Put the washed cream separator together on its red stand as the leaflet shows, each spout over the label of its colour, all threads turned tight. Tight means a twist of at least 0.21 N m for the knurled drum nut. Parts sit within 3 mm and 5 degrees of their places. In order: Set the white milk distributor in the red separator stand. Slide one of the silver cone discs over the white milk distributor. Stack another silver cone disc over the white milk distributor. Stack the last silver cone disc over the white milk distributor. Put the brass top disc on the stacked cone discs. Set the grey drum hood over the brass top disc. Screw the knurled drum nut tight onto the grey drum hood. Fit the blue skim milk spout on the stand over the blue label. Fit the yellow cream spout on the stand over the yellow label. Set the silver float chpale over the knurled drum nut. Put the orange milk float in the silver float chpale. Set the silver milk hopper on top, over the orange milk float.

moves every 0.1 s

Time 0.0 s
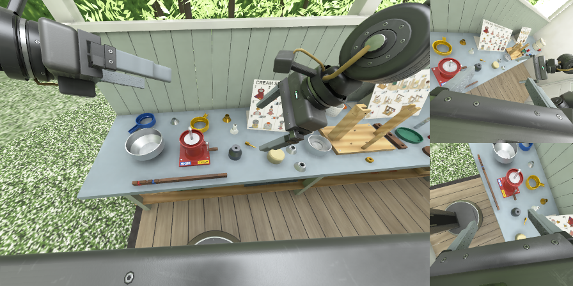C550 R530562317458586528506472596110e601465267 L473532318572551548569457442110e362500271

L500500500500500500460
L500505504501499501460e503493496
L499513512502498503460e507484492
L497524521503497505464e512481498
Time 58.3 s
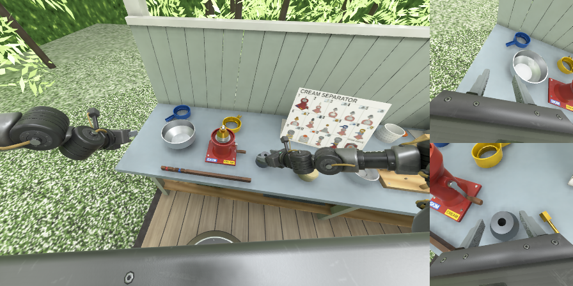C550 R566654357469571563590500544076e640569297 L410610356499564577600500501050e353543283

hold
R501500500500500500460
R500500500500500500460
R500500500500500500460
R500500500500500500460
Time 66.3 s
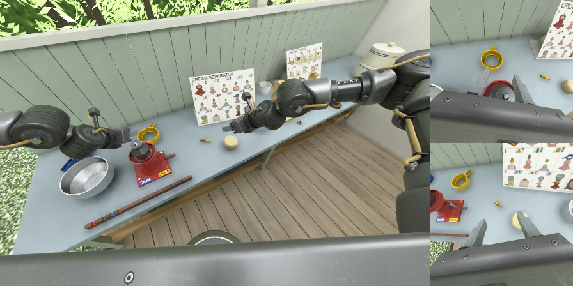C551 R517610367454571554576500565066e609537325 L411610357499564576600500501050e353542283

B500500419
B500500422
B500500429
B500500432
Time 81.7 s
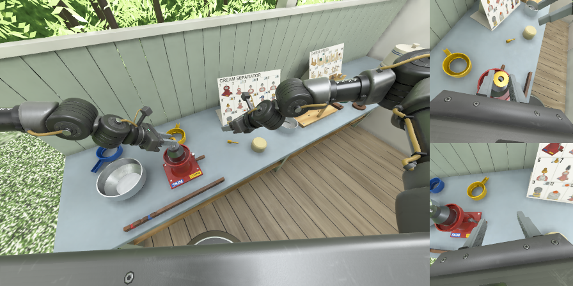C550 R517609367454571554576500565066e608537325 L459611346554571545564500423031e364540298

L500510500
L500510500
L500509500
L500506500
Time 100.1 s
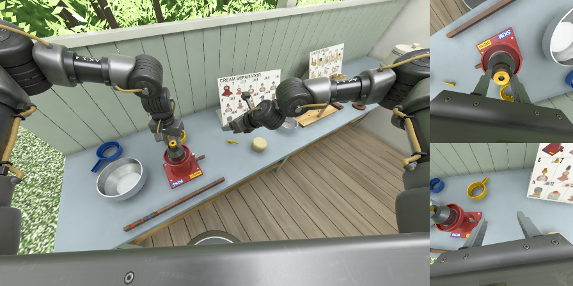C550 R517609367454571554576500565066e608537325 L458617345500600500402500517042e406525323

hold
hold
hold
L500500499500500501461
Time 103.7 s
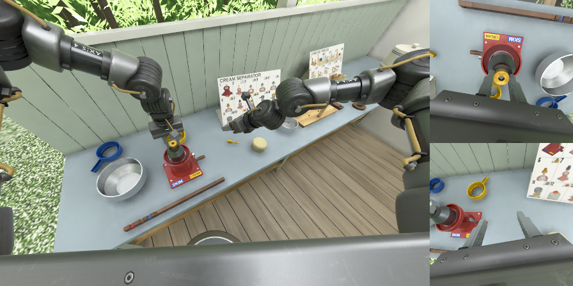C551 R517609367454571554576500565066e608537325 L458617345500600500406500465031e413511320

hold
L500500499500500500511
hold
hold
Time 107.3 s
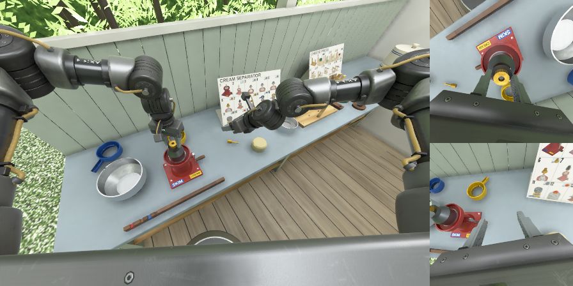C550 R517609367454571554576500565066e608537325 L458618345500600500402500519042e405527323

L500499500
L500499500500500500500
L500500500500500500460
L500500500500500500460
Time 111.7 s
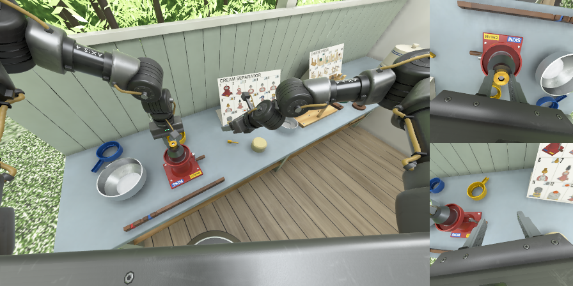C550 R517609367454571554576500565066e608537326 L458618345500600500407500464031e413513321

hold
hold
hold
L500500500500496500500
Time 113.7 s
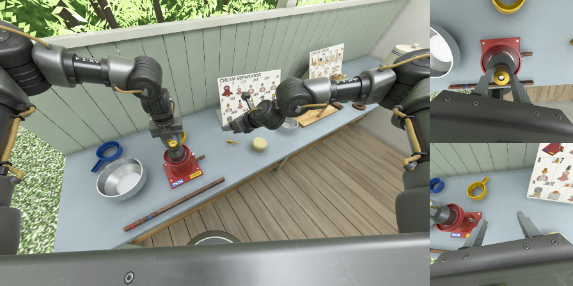C550 R517609367454571554576500565066e608537325 L458618345500600500596500529042e405525323

L500500500500443501500e502497500
L500500500500443500500
L500500499500443500500
L500500500500442500500e501498500
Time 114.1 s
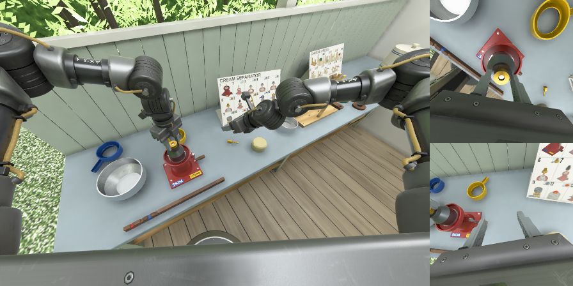C550 R517609367454571554576500565066e608537325 L458618345500600500544500590042e405526323

L500500500500443500500e501493499
L500499500500443500500
L500500499500442500500e499505501
L500500500500444500500e502498500
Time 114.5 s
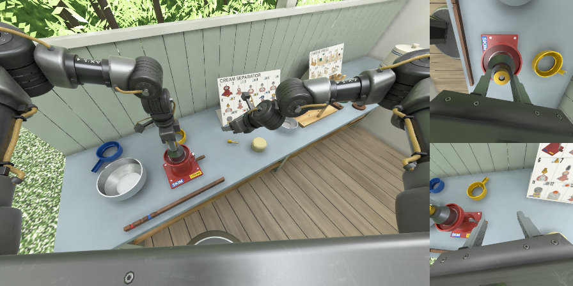C550 R517609367454571554576500565066e608537326 L458618345500600500465500593042e405526323

L500500500500443500500
L500500500500442500500e498502500
L500500499500443500500
L500500500500447500500e498502500
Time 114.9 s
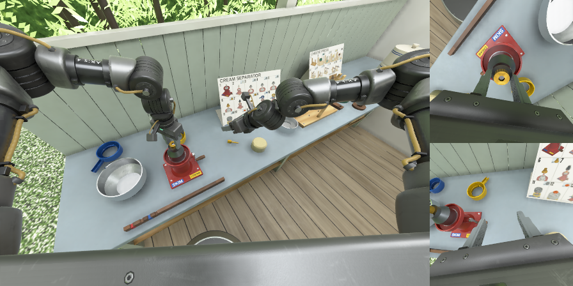C550 R517609367454571554576500565066e608537326 L458618345500600500408500538042e405527323

L500500500500465500500
hold
L500500500500498500500
hold
L500500500500500500460
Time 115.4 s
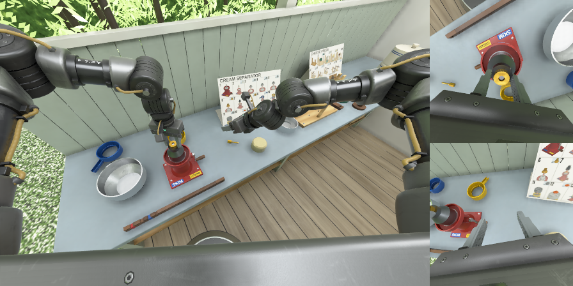C550 R517609367454571554576500565066e608537325 L458618345500600500402500518042e405527323

L500499500500500500460
L500499500500500500460
L500499500500500500468
L500499500500504500500
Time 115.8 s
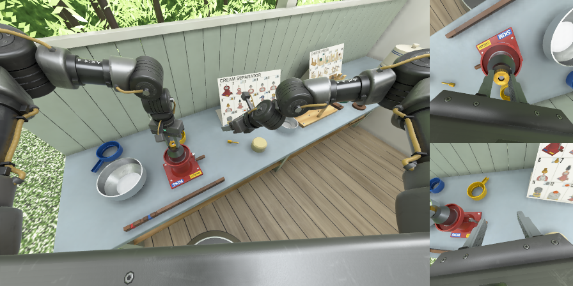C550 R517609367454571554576500565066e608537325 L458618345500600500402500518031e406527323

L500500500500523500500e501494499
L500500500500543500500
L500500500500554500500
L500500500500556500500e502490498
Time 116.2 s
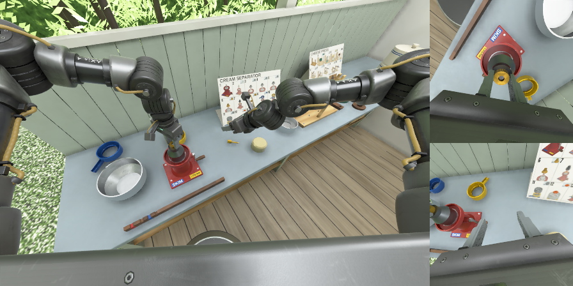C550 R517609367454571554576500565066e608537326 L458618346500600500423500563031e406525323

L500500500500557500500
L500500500500557500500
L500500500500557500500
L500500500500557500500e504490498
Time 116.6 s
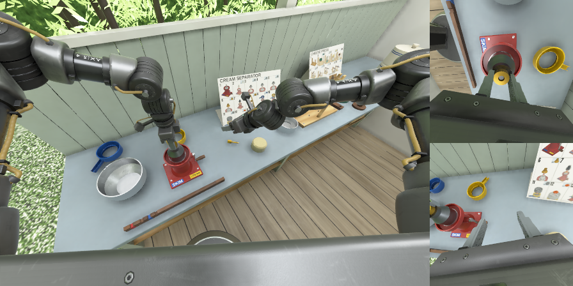C550 R517609367454571554576500565066e608537326 L458618345500600500492500600031e408521323

L500500500500558500500
L500500500500557500500
L500500500500556500500e504490498
L500500500500557500500
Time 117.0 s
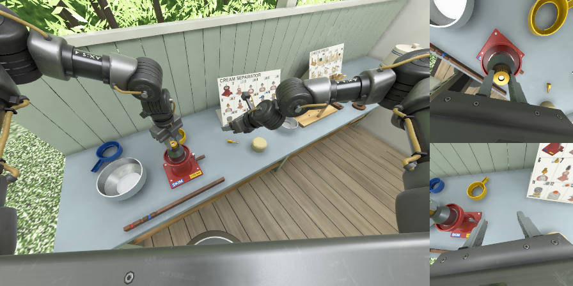C550 R517609367454571554576500565066e608537326 L458618345500600500567500574031e409518322

L500500500500557500500
L500500500500557500500
L500500500500557500500e502498500
L500499500500557500500
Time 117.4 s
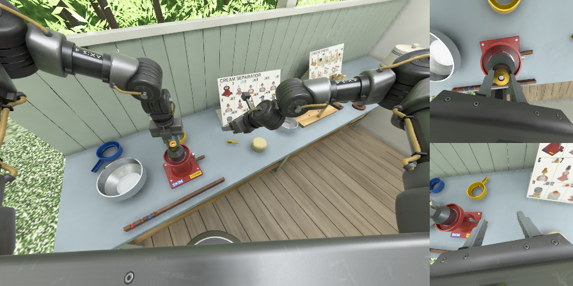C550 R517609367454571554576500565066e608537326 L458618345500600500600500502031e411515321

L500499500500557500500
L500499500500557500500e500502500
L500499500500557500500
L500499500500556500500
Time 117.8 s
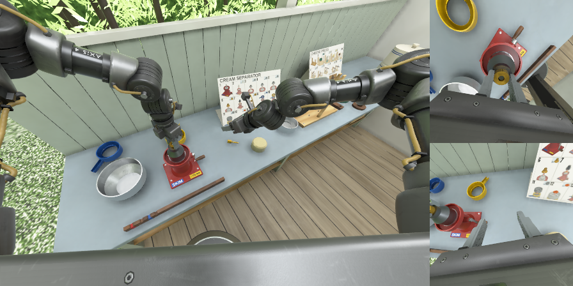C550 R517609367454571554576500565066e608537325 L458618345500600500571500429031e411515321

L500499500500557500500e500501501
L500499500500557500500
L500499500500558500500
L500499500500557500500e501499500
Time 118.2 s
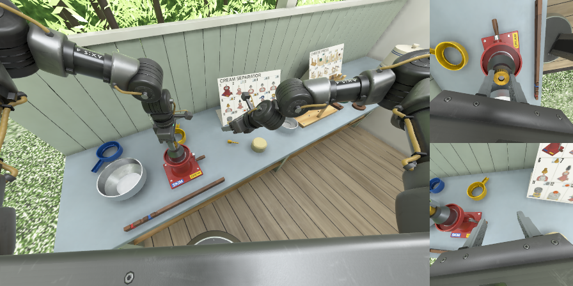C550 R517609367454571554576500565066e608537325 L458619345500600500496500400031e412515321

L500499500500556500500
L500499500500554500500
L500499500500546500500
L500500500500534500500
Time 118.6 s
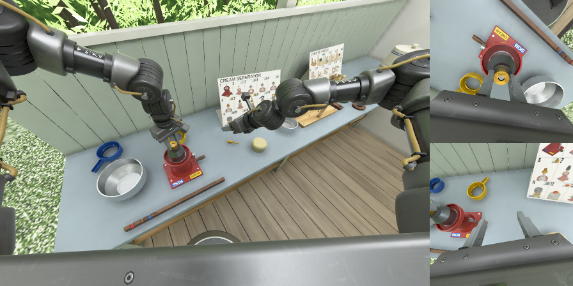C550 R517610367454571554576500565066e608538326 L458619345500600500431500428031e413514321

L501500499500523500500
L500500499500516500500
L500500500500510500500
L500500500500507500500
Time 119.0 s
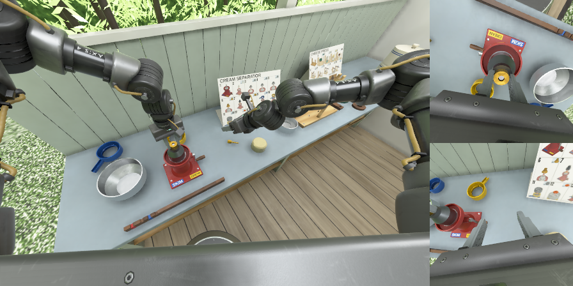C550 R517610367454571554576500565066e608538326 L458619345500600500416500446031e413513321

hold
hold
L500500500500501500517
hold
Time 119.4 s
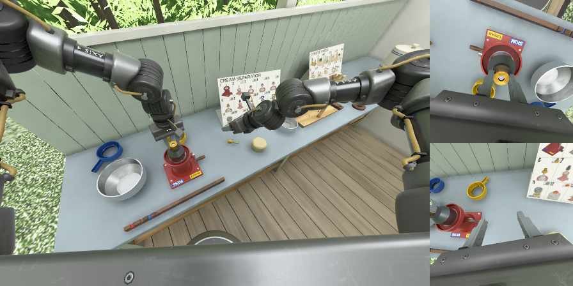C550 R517610367454571554576500565066e608538326 L458619345500600500414500448031e413513321

hold
L500500500500501500500
L500498500
L500489499
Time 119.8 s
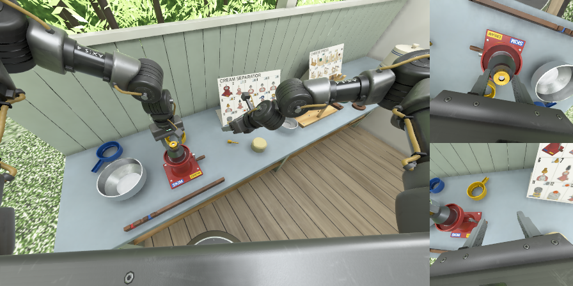C550 R517610367454571554576500565066e608538325 L458618345500600500414500449048e413512321

L500480499
L500475500
L500476499500496500500
L500484500500477500500
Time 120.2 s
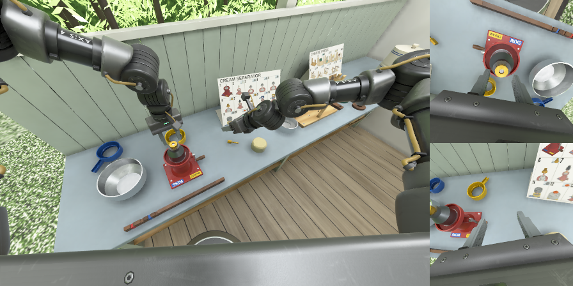C550 R517610367454571554576500565066e608538326 L458609345500600500415500448048e412507318

L500494500500457500500
L500500500500445500500
L499501500500443500500
L499500500500443500500
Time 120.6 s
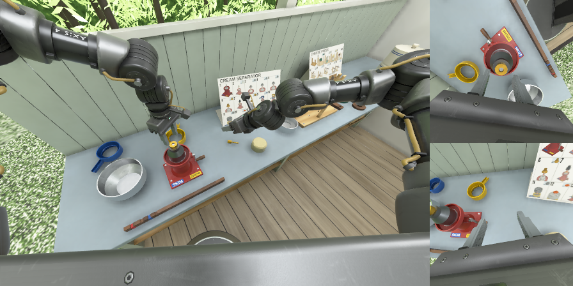C551 R517610367454571554576500565066e608538325 L458608345500600500469500405048e410509318

L500499500500443500500
L501500500500442500500e496507502
L500500500500446500500
L500500500500465500500
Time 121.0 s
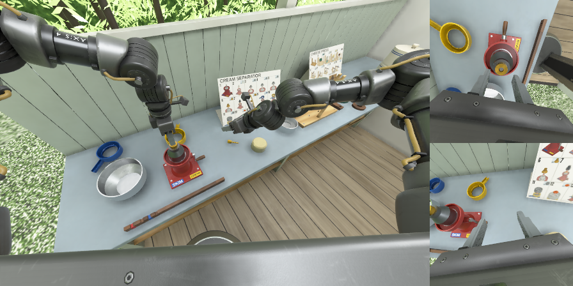C550 R517610367454571554576500565066e608538326 L458608345500600500547500412048e408513319

L500500500500486500500
L500500500
hold
R502500500 L498501500500500500472
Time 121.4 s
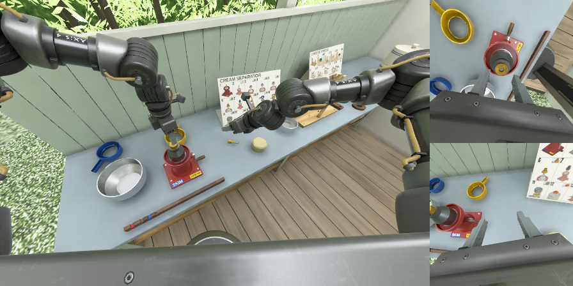C550 R517609367454571554576500565066e608537326 L458608345500600500557500418048e408513320

R510500499500503500500 L489504501501498498500
R520500499501506500500 L478508502503496496500
R532500498501510501500 L465513504505493494500
R543500498502513501500 L455517505506490493500e449516480
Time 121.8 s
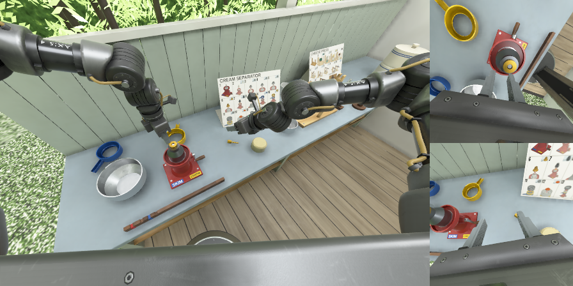C551 R525610367458570558581500559066e613538322 L449611346505600504562500422020e397517316

R550500497502514501500 L450519506506489493500e446518475
R554500497502515501500 L448519506507489493500e447521471
R554500498502516501500 L448519507507489493500
R553501498502515500500e528501476 L449519507508489494500
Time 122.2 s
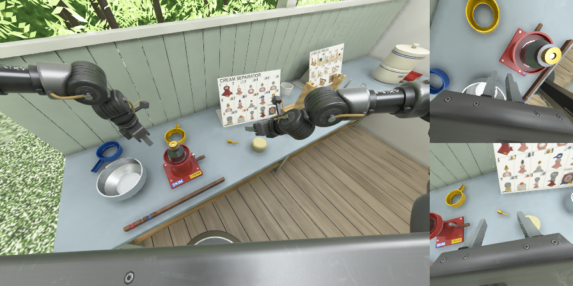C550 R546609366470567568592500540066e627539313 L428619349513598514574500432020e375525305

R553501497502515500500e527500475 L449519507508489494500
R554501497502516500500e526501473 L448519507508489494500e458533460
R552500496502515501500e524503473 L448518507508489494500e462533461
R549500497502514500500 L448518507509489495500e470526461
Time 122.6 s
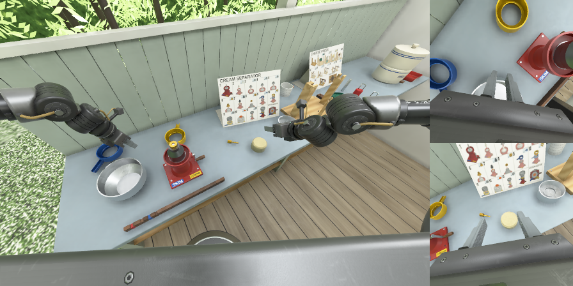C550 R568610364485565574598500520066e638540302 L407627352519594527583499445020e358537290

R540500497501512500500 L447518508509489495500
R528501498501508500500 L448519508509489496500
R515500500500504500500 L447519508509489496500
L447518508510489496500
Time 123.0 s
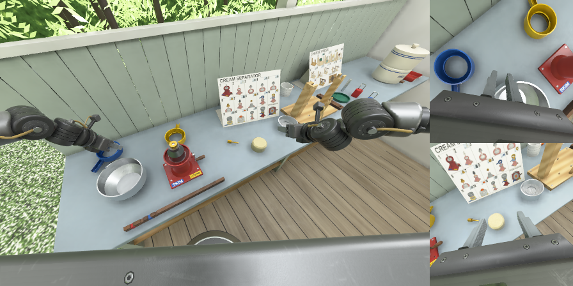C550 R581610363494564576600500508066e644541295 L385635356519589542591500459020e349546276

L446518508510489496500
L447518507510489497500
L448517507510489497500
L448517507510489498500e497512491
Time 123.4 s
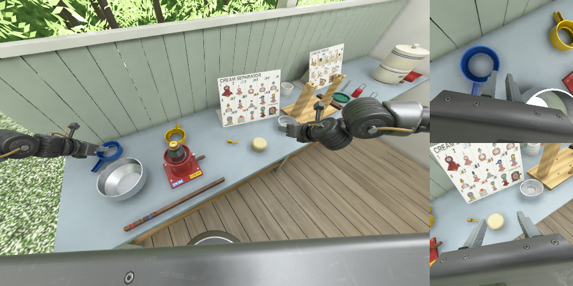C550 R581610363494564576600500507066e644541295 L363642359516581556596500474020e346553266

L448517508510489498500e500511497
L449517508510490498500
R500500500 L457514506508491499500
L468511504506493500500
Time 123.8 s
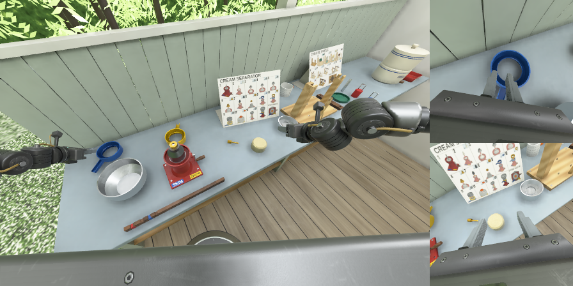C550 R581610363494564576600500507066e644541295 L342649361509573568599500488020e346558266

L485505503
L496502501
hold
hold
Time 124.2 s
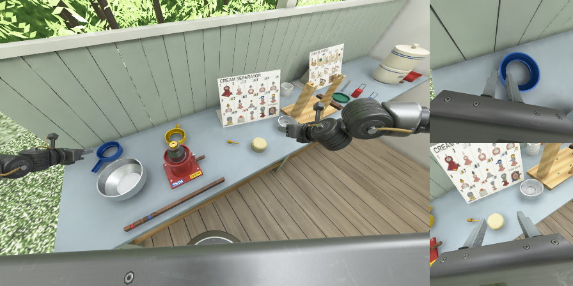C550 R581610363494564576600500507066e644541295 L338651362506571570600501491020e346560266

L501505509501499499500
L501510518
L501516524
L501519524
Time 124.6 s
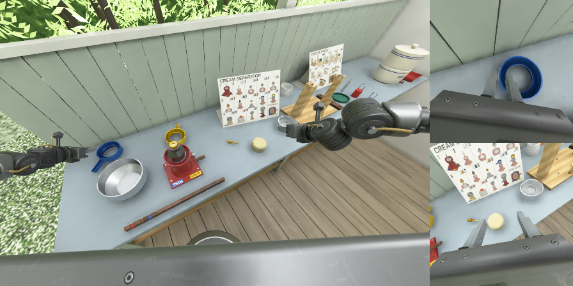C550 R581610363494564576600500507066e644541295 L338654368506570571600500491020e349564273

L501519519
L501517512
L500510505
hold
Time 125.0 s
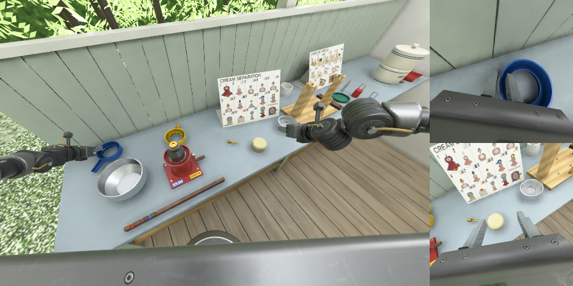C550 R581610363494564576600500508066e644541295 L338661374507570571600500491020e354571280

hold
hold
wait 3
L499500499
hold
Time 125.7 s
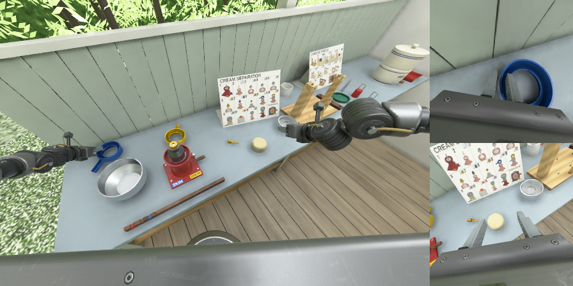C550 R581610363494564576600500507066e644541295 L338661374506570571600500491020e354571280

hold
hold
L501500500500500500480
hold
L500499500
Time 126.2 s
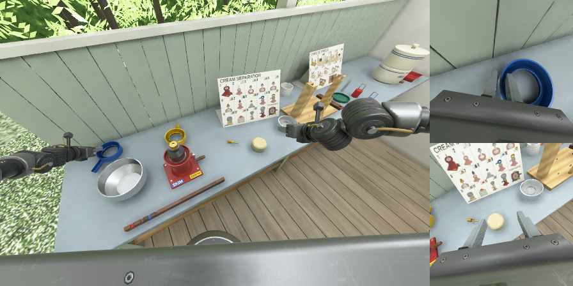C550 R581610363494564576600500507066e644541295 L338661374506570571600500491012e354571280

hold
hold
hold
L501493500
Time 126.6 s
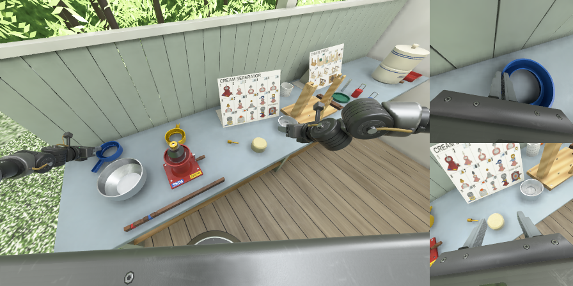C550 R581610363494564576600500507066e644541295 L338661374506570571600500491004e354571280

L503481500
L510468501500501500500
L522460501500502500500
L533458502500503500500
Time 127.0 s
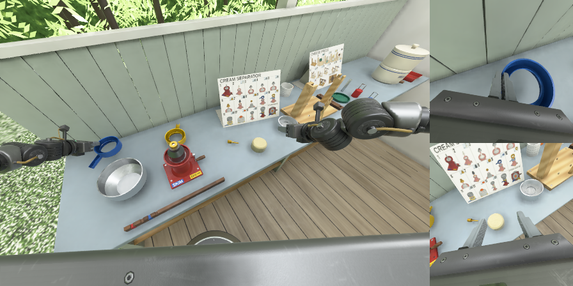C550 R581610363494564576600500507066e644541295 L344648374507570571599500490004e351562276

L540459503500504499500
L542462504499504499500e495478495
L543463504499504499500e497480496
L544463504500504500500e498480499
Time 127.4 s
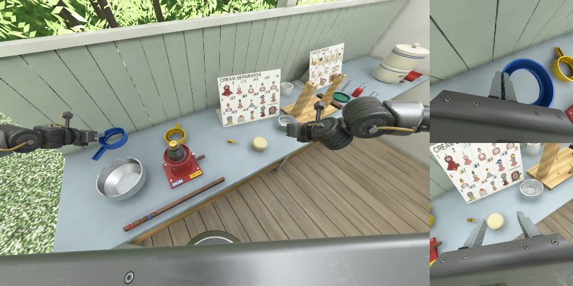C551 R581609363494564576600500508066e644540295 L361632375511571570599500484004e348552272

L544462504500504500500
L543463503500504499500
L543463503500504499500
L543463503500504500500
